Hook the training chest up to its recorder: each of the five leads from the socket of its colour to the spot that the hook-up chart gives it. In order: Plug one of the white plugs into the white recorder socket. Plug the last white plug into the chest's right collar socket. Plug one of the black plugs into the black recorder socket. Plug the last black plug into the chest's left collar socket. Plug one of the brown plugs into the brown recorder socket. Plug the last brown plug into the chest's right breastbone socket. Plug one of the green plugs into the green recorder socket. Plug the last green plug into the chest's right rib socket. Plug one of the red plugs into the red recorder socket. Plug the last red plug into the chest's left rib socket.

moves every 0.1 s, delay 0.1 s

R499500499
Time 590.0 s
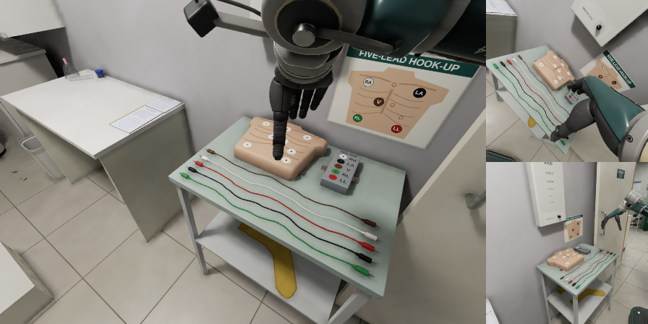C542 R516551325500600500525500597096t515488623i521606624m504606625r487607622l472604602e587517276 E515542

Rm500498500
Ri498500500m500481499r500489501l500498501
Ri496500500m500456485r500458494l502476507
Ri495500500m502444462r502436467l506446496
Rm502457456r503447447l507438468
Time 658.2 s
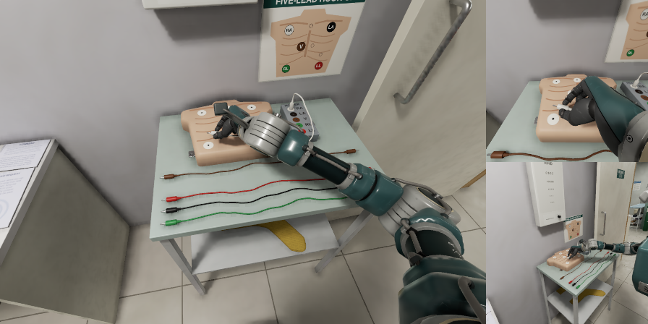C550 R483607365439576520508481598002t516534625i516557626m506544566r490542558l478541553e580597296 E490550

R505506474511482499500t501507498i501494498e529492481
R504508480509486500500t501508498i501493498e521493484
R501510488505492500500t500505499i500494498
R500510496
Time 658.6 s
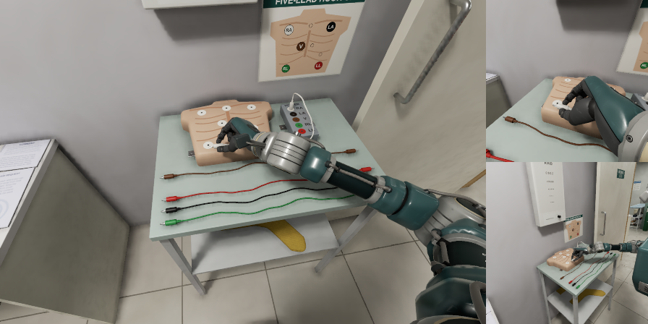C550 R485610355435574517485466593001t516535625i516557626m506545566r490541558l478541553e592594288 E490550

R499508500i501494498r500500501
R499504501t501506498l501500501
hold
hold
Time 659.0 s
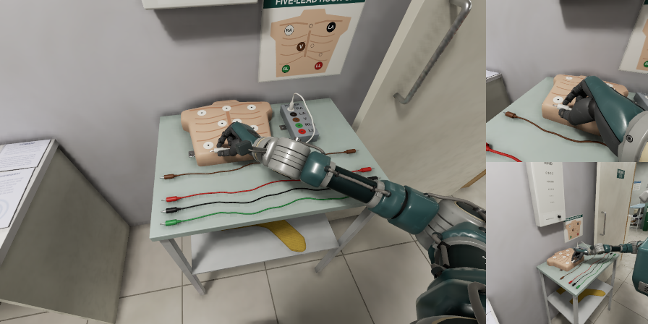C550 R485613355435574516484466593002t516534625i516557626m506545566r490541559l479541554e593595286 E490550

hold
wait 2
R499502501i500495499m500499501
R499504503
R499505502t501505499r500500501
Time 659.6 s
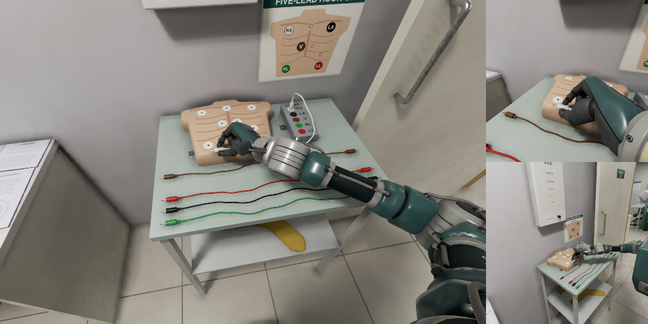C550 R485613356435574516484466593002t516534625i516557626m506544566r490541560l479541554e593595287 E490550

R499504501i501494498m500500501
R499504500
R499504500
R500504500
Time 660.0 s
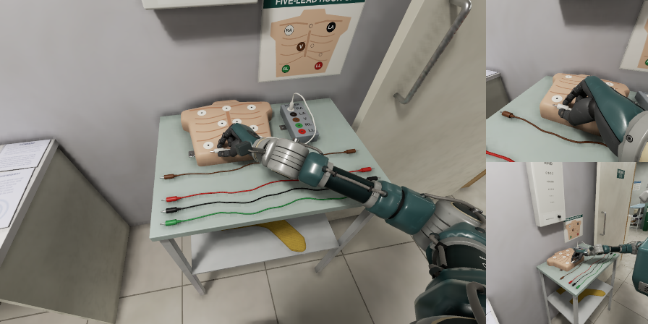C550 R485615357435574516484466593001t517534625i516557626m506544568r490541560l479541554e592596287 E490550

R500504501
R500504501
hold
hold
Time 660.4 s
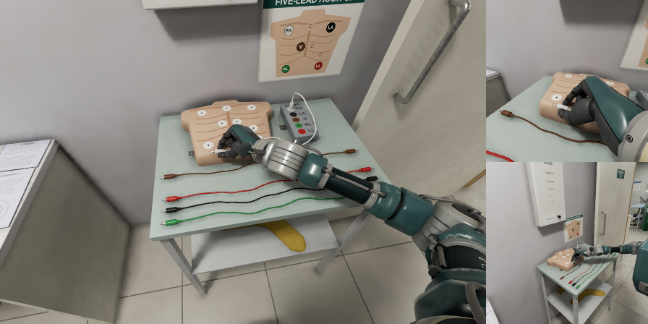C549 R485616357435574516484466593002t518533625i516556626m506544568r490541560l479541554e592596287 E490550

Rt498507498i500496499
hold
Rt498508497i500495498m500500499r500500499
Ri501495498
hold
Rl500500499
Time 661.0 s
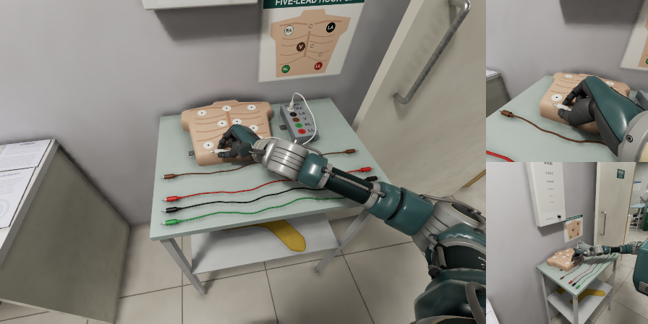C549 R485616357435574516484465593002t518533625i516556625m506544567r490541560l479541554e592596287 E490550

R500503500
hold
hold
R500503500504500500500
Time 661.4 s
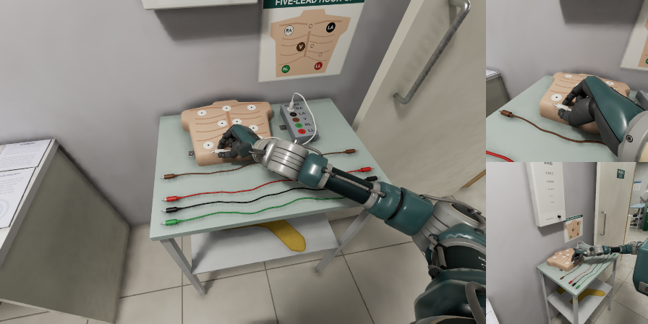C549 R485616358435574516484465593002t518533624i516556625m506544567r490541559l479541553e592596287 E490550

R501504499508500501500
R501504499510500502500
R501504499512501502500
R500505500513501501500
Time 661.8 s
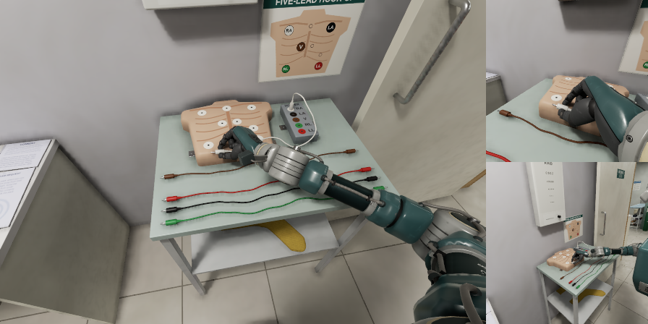C549 R485617357433571523484457589002t518533624i516556625m506544567r490541559l479541553e592600283 E490550

R500505501512501501500
R500505502508501501500
R501504502505501501500
R500504503
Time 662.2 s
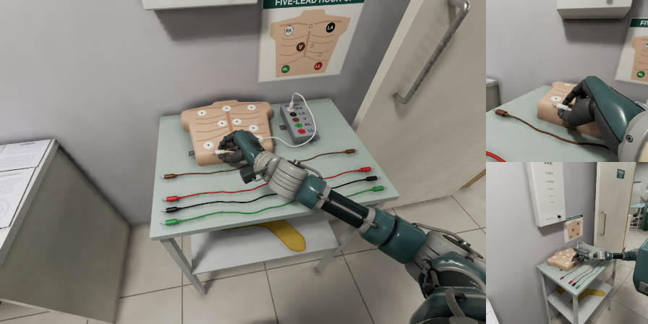C549 R485617357431565533486443581002t518532624i516556625m506544567r490541559l479541553e590608277 E490550

hold
R500503503500500499500
hold
hold
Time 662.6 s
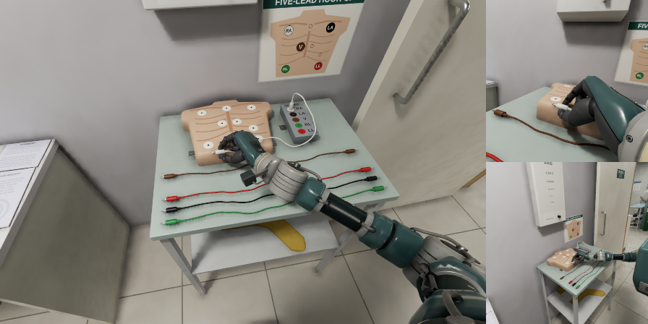C549 R485617358431564535486441580003t518532624i517556625m506544567r490541559l479541553e590609276 E490550

R500499499t497511497i500494498m500500499
R501493497t497514496i501492497m500501498r499501498l500501499
R500481493501500498500t498514496i501491497m500500497
R498469491502500496500t500511497m500500497r500501498l500501498e510480513
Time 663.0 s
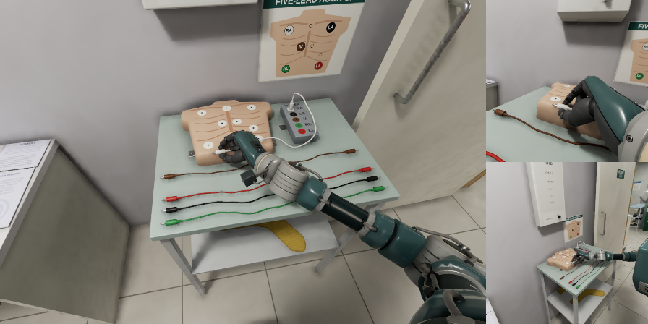C550 R486617357432564535486442580002t516534624i516557625m506544566r490542559l479541553e590608275 E490550

R493464499504499487500t501506499i501493498l500500499e506467531
R488465511506498478500m500500501l501500500e498458546
R485471521507497473500t501507498r500500501
R485478525507497472500t501509497i501492497
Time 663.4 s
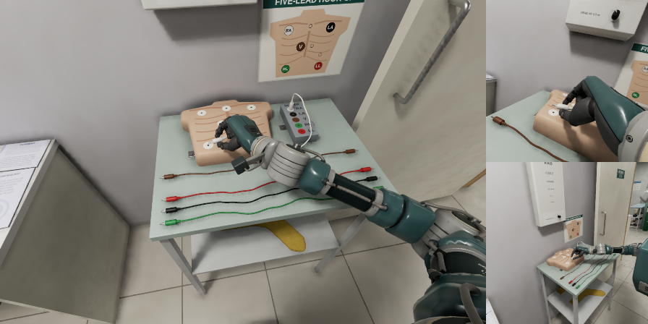C550 R483603358443573538475441576002t515534625i516557626m507544564r490542557l478541552e591596287 E490550

R484482526508497471500t501510497i501490497m500501500r499500500
R483485526508497471500t501511497i502489496m500501499r499501499l500500499
R481488527508497472500t501512497i502488496m500501498r500501498
R480490527508498472500
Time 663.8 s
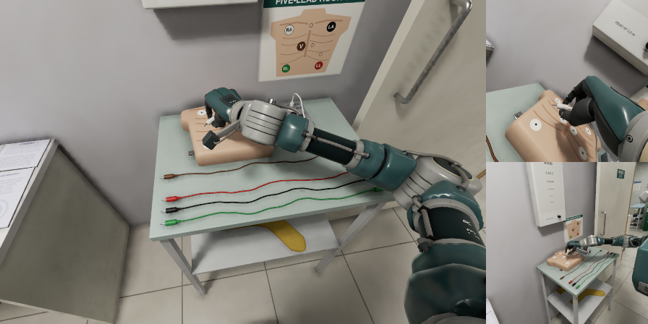C550 R479596369475586545448449569002t516534624i516557626m507545565r490542558l479542552e581581304 E490550

R478493527508498472500r500500499
R477495526508497471500e456473523
R477499526508497471500e454474519
R477502526508498472500e452477515
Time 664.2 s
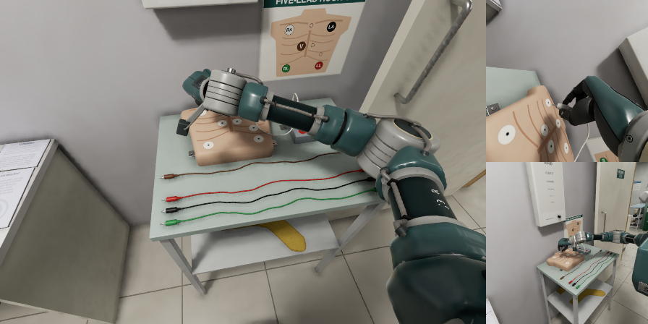C550 R472593381509584553428468562002t516534625i516557626m507545563r490543556l478541551e563570316 E490550

R480510527508498472500
R484516526508497474500
R491524523506498481500
R498527518504499489500
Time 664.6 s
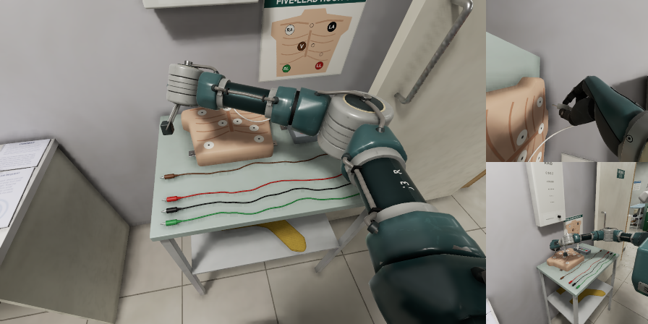C550 R465596394538568563418494557002t516534625i516557626m507545563r490543556l478541551e544563321 E490550

R502524512502499495500
R503516506t502510497i502490497
R501509501t502507498i501493498
R500504500t502506498i501494498m500499502r500499501l500500501
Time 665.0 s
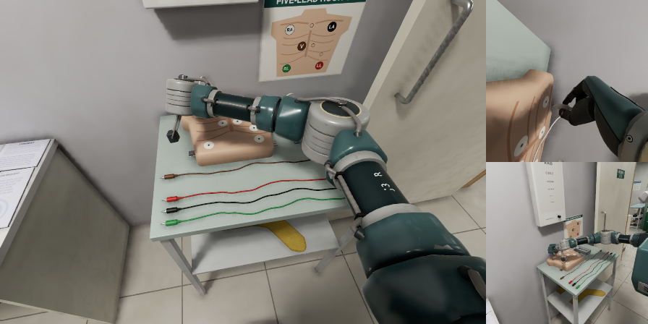C550 R466605400545561565417501556002t516534625i516557626m507545563r490543556l478541551e539566320 E490550

Rm500499503r500499502l500499502
Rt500506498r500499503
Rl501499502
hold
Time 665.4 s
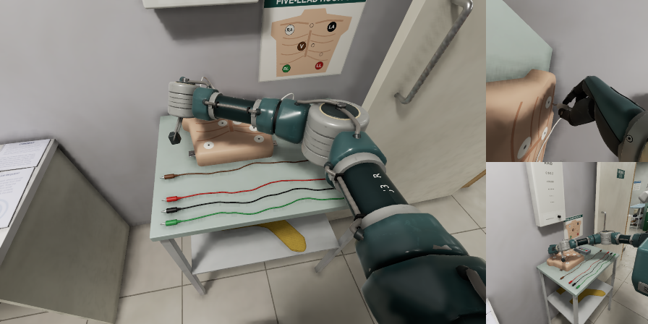C550 R466607400544561565417500556002t517534624i516557626m507544566r490542558l478541553e539567320 E490550

hold
R499502498501500501500t500509498i501491497
R498505498t500510498i501490497m500500499r500501498l500501499
R498506498t501510497m500500498l500501498
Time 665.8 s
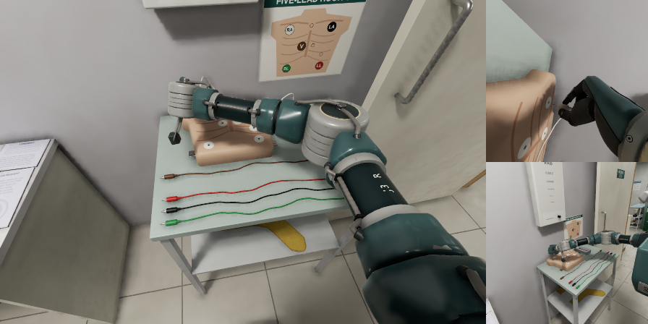C550 R466607400544561566417499556002t517534624i516557626m507544566r490542560l479540554e539567320 E490550

R499505499r500501497
R499504499m500501498l500501498
R499504499
hold
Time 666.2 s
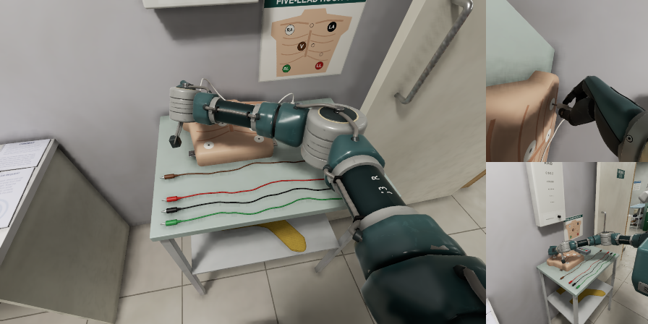C550 R465609400544561566417499556002t517534624i516557626m507545564r490543557l478541552e538569320 E490550

hold
R500501499
hold
Rt501510497i502488496m500500499
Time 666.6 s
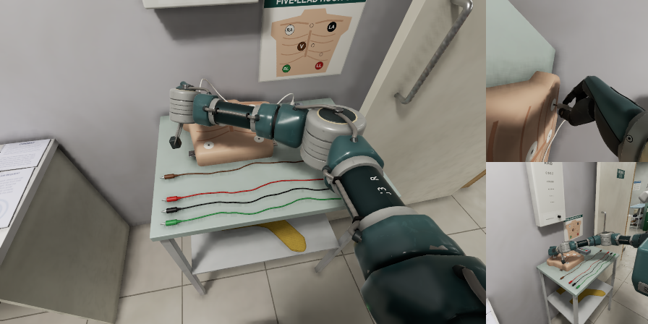C550 R465610400544561566417499556002t517534624i516557626m507545563r490543556l478542551e538569320 E490550

Rt501512496i502486495
Rt501514496i503484494
Rt501516495i503483493
Rt502518494i504481492
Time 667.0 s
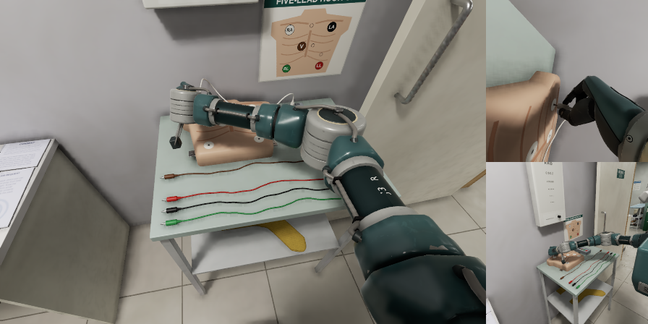C550 R465610400544561566417499556002t517534624i516557626m507545563r490543556l478542551e538569320 E490550

Rt502520493i504479491
Rt502524491i503476489
R500502498t503529487i503470484
R500502498t504530486
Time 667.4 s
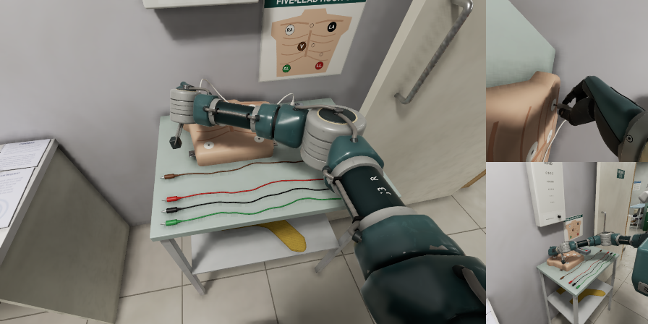C550 R465610400544561566417499556001t516535624i517556626m507545562r490543556l478542551e538569320 E490550

R500503498t504530486i505470484
R501505498
R501506498
R501507499
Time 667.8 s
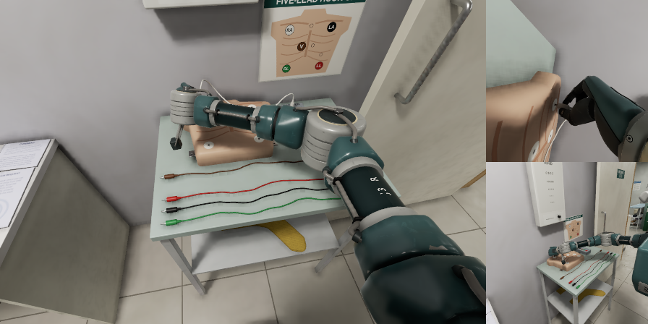C550 R465611400544561566417499556000t517536624i516557626m507545562r490543556l478542551e539570320 E490550

R501506499
R501506498
hold
R501506499
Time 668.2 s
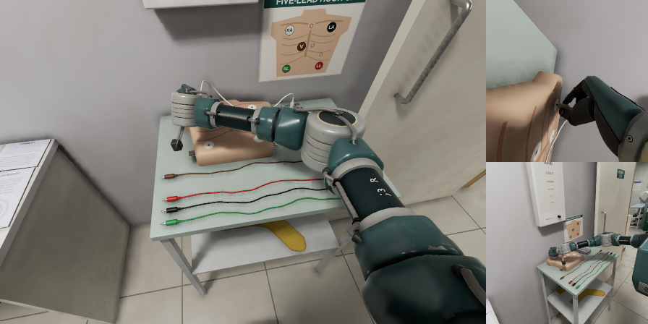C550 R466612400543561566417498556000t516536624i516557626m507545562r490543556l478542551e539570320 E490550

hold
hold
hold
R500506499t504532485i507467481
R500507499499501500500t505532485i508466481
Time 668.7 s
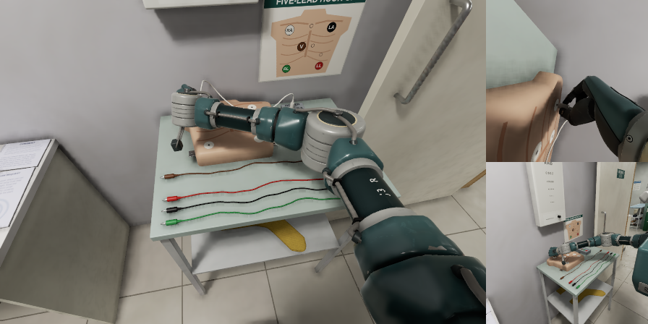C550 R465612400543561566417498556000t516536624i516557626m507545562r490543556l478542551e539570320 E490550

R501509499499502500500t505532484
R501510499499504500500e493500500
R501510499499508499500e487502499
R500510499499511499500e482504498
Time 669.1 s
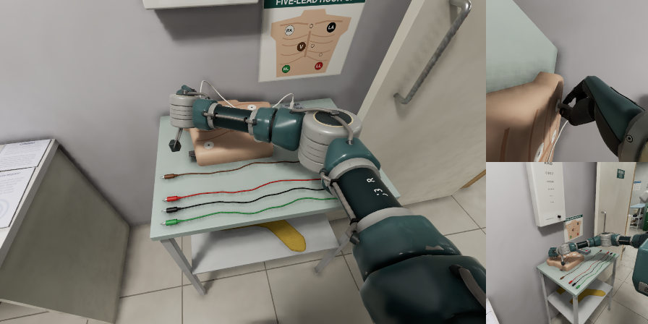C550 R465613400546561565419498559000t516536624i516557626m507545562r490543556l478542551e537571320 E490550

R500509499499514500500
R500509500499516500500
R500510500499516499500
R500510500499516499500
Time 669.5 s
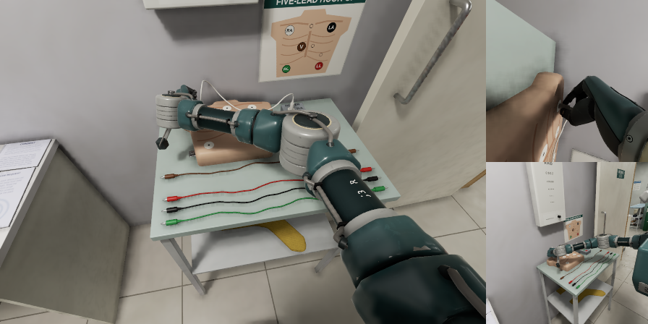C549 R465614401557561555432497574000t514536624i516557626m507545562r490543556l478542551e528571319 E490550

R501509500499514500500t509533484
R502508499499512500500
R502508499498508500500
R503508498498504499500t512533484i507467481
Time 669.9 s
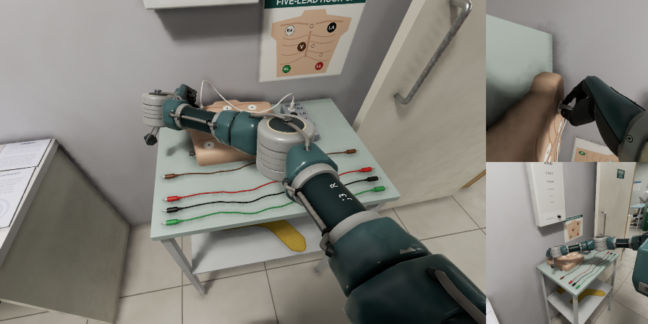C549 R465614401566561544447497584000t512536624i516556625m507545562r490543556l478542551e517571317 E490550

R503508498
hold
R503508498499501500500
hold
Rt513533484
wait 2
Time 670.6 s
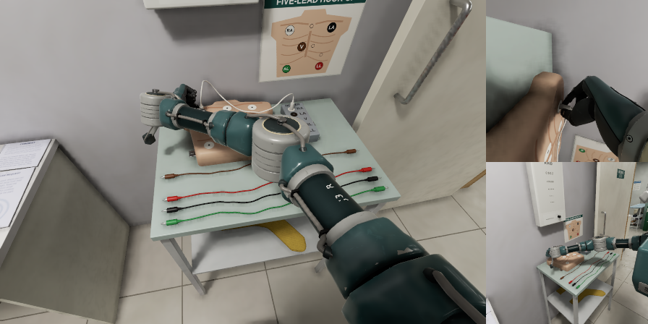C549 R465614401567561543448497585000t512536624i516556625m507545562r490543556l478542551e515571316 E490550

R501502498
R500498499t513534483i507468482
R500498499
R500498498t509527489i505475488
R500500498t502509497i501491497
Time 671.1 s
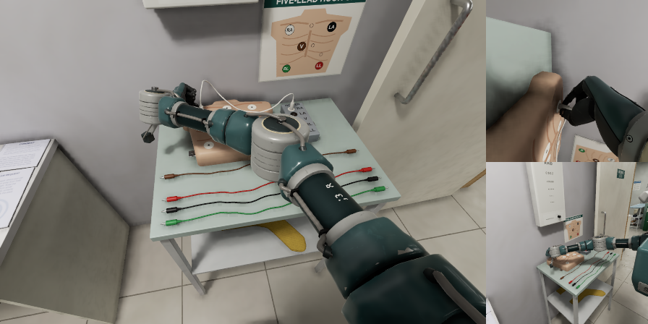C550 R465613400567561542448498586000t515535624i516556625m507545562r490543556l478542551e515571316 E490550

Rt499500500i500501500
Rt499499500i500501500
Rt500498500i500501500
Rt500498499i500501499
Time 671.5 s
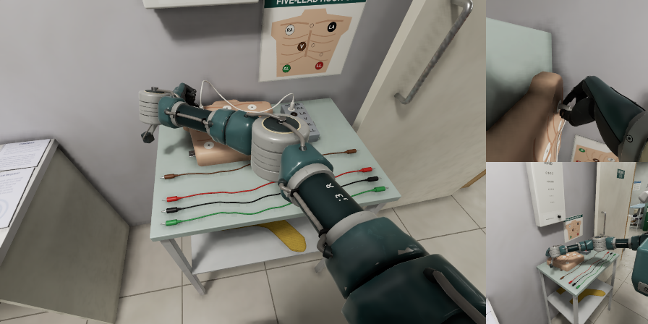C550 R465613400567561542448498586004t514533625i516558626m507545562r490543556l478542551e515571316 E490550

Rt501496499i500504499m500500502r500499501l500499501
Rt501497500i499505500r500498504l500500503
Rm500499505r500499504l500499504
R499499498t500500501m500498508r500499503l501497504
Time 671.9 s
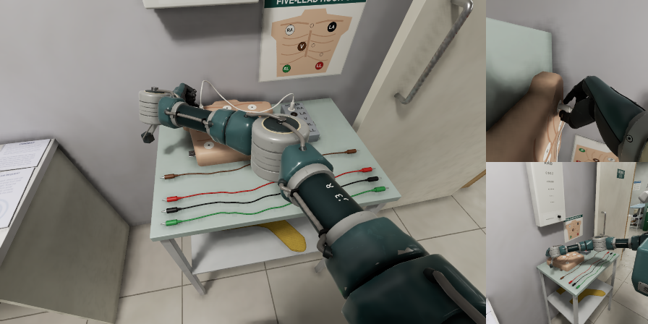C550 R465613400567561542448498586009t514530624i516562625m507545564r490542558l478541552e515571316 E490550

R497494497t500501500m500499505r500499506l501498505
R494486495i500499500r500499505l500500503
R491474492m499500502r500500504l500501503
R492466487r500500502l500500502
